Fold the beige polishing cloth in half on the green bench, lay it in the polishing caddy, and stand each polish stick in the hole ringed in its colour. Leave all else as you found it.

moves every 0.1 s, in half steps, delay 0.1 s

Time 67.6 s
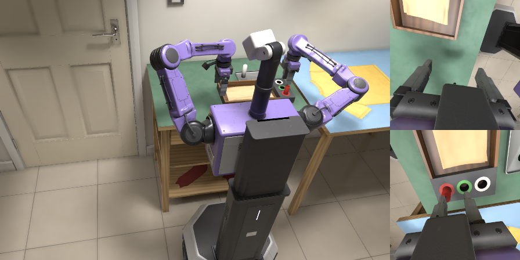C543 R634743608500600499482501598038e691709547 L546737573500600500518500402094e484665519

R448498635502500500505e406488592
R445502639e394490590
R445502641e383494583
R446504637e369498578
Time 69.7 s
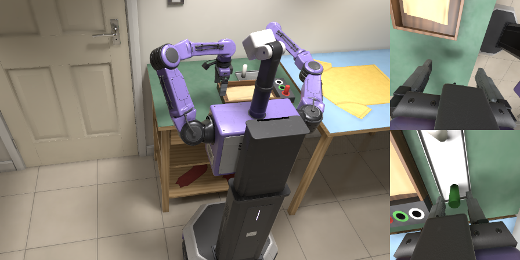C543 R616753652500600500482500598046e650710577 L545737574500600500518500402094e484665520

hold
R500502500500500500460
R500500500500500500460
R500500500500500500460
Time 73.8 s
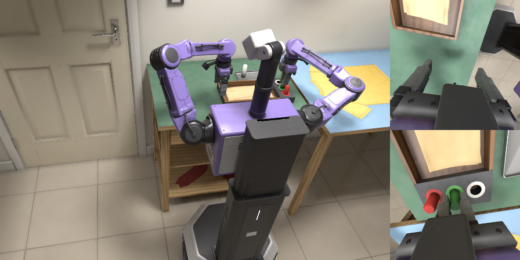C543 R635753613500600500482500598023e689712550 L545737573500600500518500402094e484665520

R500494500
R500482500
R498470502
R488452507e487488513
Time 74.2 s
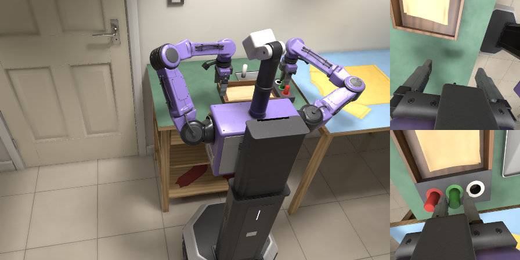C543 R635751613500600500482500598034e689711551 L545737573500600500518500402094e484665520

R473442518500500500503
R448450535
R425468552
R404486562
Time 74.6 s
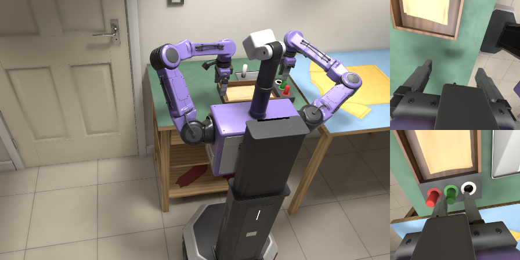C543 R630743616500600499482500598037e686708554 L546737573500600500518500402094e484665520

R394496570502500500504
R389500571e398488570
R389502571e388492567
R387504573e380498561
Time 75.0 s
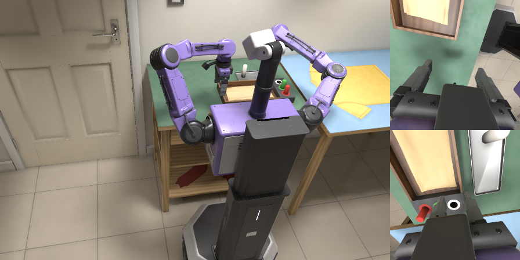C543 R614742627500600499482501598041e671704566 L545737573500600500518500402094e484665520

R387504573502500500504e371500552
R389504571
R398504566
R417502553
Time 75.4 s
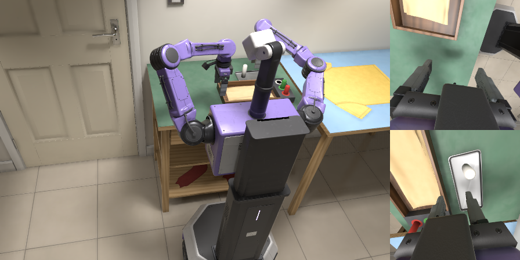C543 R596743639500600499482501598045e651704575 L545737574500600500518500402094e484665520

R440502538
R464502524
hold
hold
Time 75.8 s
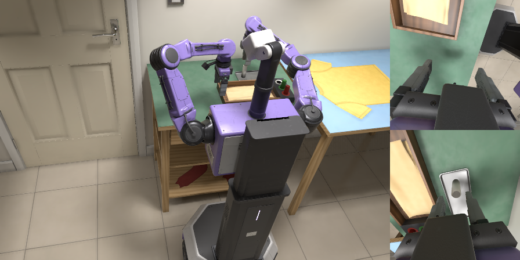C543 R586743645500600499482501598045e633704578 L545737573500600500518500402094e484665519

hold
hold
R500510500
R502522502
R502542502
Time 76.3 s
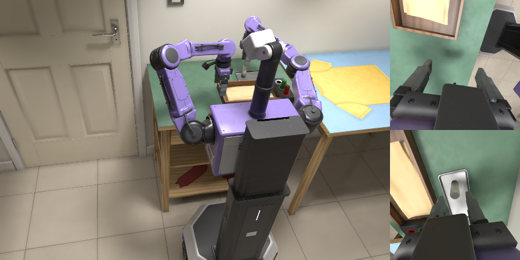C543 R586744646500600500482500598045e633704578 L545737573500600500518500402094e484665520

R504554502
R504554500
R502542500e512526505
R500524500
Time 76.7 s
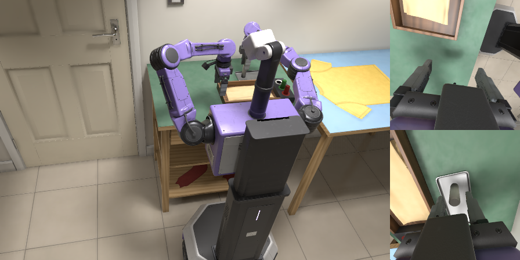C543 R586752646500600500482500598045e635707578 L545737574500600500518500402094e484665519

hold
R500504500
R500500500500500500460
R502500500500500500460
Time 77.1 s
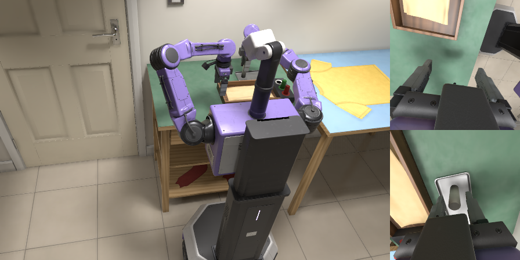C543 R586754646500600500482500598040e635709579 L545737573500600500518500402094e484665520

R500500500500500500476
hold
R500498500
R500486500
R502470500
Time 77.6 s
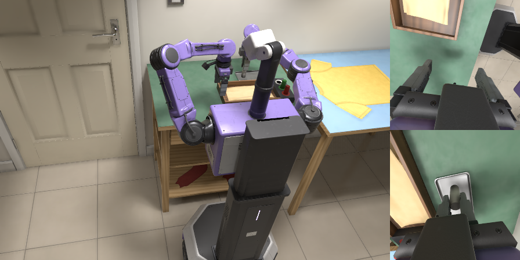C543 R586754646500600500482500598023e635709579 L545737573500600500518500402094e484665520

R506444496
R517426491
R539430480
R566446470
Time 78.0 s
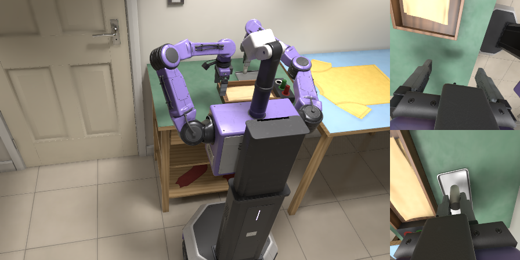C543 R588745645500600500482500598023e635706578 L545737574500600500518500402094e484665520

R591470459e607490480
R607486452e622502473
R617494449
R619498447
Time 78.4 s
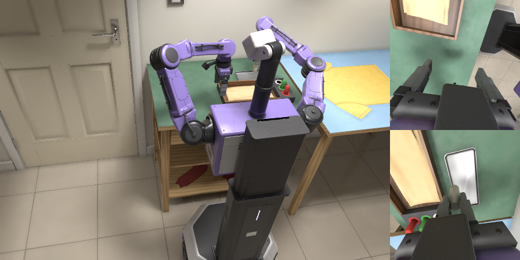C543 R602740639500600501482499598023e650703575 L545737574500600500518500402094e484665520

R620498445
R618500445
R611502449
R597508456e577520449
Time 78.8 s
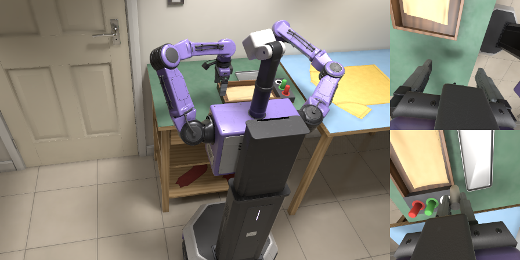C543 R621740631500600501482499598023e669704567 L545737573500600500518500402094e484665520

R570510466
R543512479
R523510489
hold
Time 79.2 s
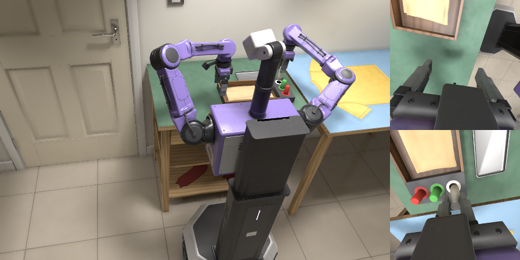C543 R632741625500600500482500598023e680706560 L546737573500600500518500402094e484665520

hold
hold
hold
R500504500
R500510500
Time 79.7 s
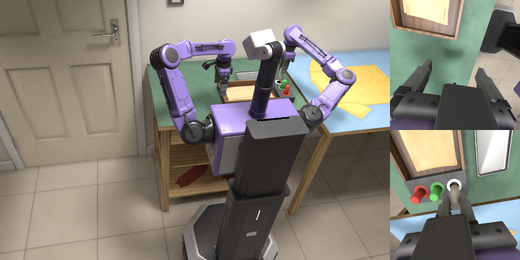C543 R633742625500600500482500598023e680707559 L545737573500600500518500402094e484665520

R500520498
R500530498
R500540498
R500548500
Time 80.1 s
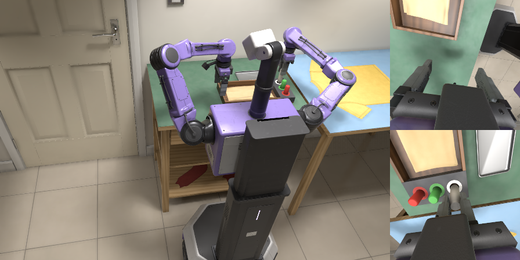C543 R633745625500600500482500598023e681708559 L545737573500600500518500402094e484665520

R500544500
R500536500
R500520500
hold
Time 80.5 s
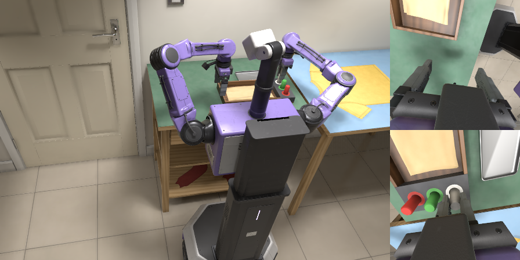C543 R632752625500600500482500598023e682710559 L545737574500600500518500402094e484665520

hold
hold
R502500500500500500511
R502496500
R500484500
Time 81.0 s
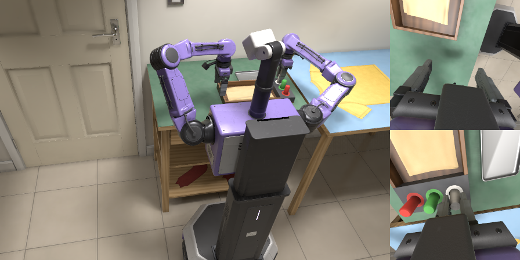C543 R633753625500600500482500598033e682711559 L545737573500600500518500402094e484665520

R500466498500500500507
R503442490e498482498
R507420478500500500522e502476492
R517414455
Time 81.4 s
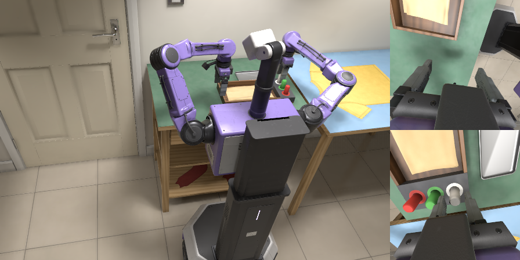C543 R633748625500600500482500598041e682709558 L545737574500600500518500402094e484665520

R526416431500500500522
R533426412
R538436406498500500509
R531450420
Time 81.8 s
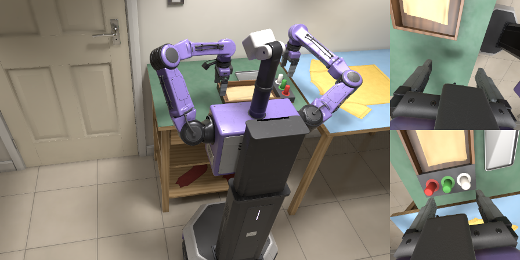C543 R636735616500600501482499598085e686705553 L545737574500600500518500402094e484665520

R524466441
R512480465
hold
hold
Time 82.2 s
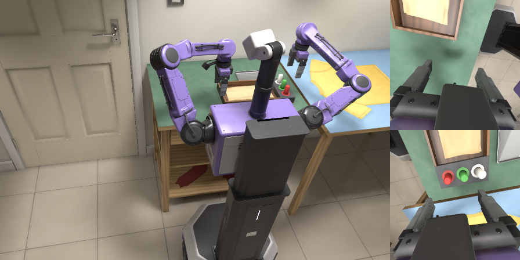C543 R640728605500600500482499598094e691704546 L545737573500600500518500402094e484665520

hold
hold
hold
hold
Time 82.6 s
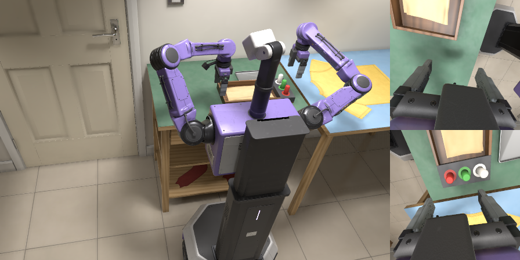C543 R641728604500600500482500598094e691704545 L545737573500600500518500402094e484665520

hold
hold
hold
hold
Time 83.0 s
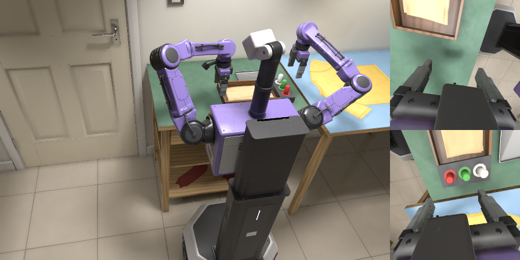C543 R641728604500600500482500598094e691704545 L545737573500600500518500402094e484665520

hold
hold
hold
hold
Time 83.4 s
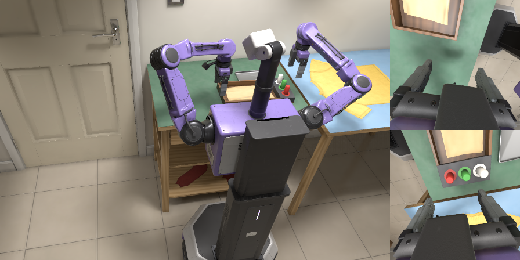C543 R641728604500600500482500598094e691704545 L545737573500600500518500402094e484665520

done
